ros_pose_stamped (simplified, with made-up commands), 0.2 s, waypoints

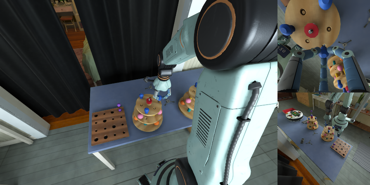R 352 -161 226, 0 -1 -100, 26 -97 1, 22, tips 0 -18 146, 16 9 146, -18 10 146. Base. Camera 40 170 745, 58 -34 -74, -51 -86 0
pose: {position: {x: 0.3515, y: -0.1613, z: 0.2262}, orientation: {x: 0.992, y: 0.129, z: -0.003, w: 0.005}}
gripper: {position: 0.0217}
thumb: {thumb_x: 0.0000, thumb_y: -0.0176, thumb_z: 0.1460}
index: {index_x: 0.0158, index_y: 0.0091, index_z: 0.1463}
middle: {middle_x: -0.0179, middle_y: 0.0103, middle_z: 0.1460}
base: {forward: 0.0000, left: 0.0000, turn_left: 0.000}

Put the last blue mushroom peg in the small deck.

pose: {position: {x: 0.3532, y: -0.1604, z: 0.2152}, orientation: {x: 0.991, y: 0.129, z: -0.011, w: 0.015}}
gripper: {position: 0.0066}
thumb: {thumb_x: 0.0000, thumb_y: -0.0033, thumb_z: 0.1389}
index: {index_x: -0.0026, index_y: -0.0019, index_z: 0.1352}
middle: {middle_x: 0.0011, middle_y: 0.0002, middle_z: 0.1350}
base: {forward: 0.0002, left: 0.0000, turn_left: 0.000}
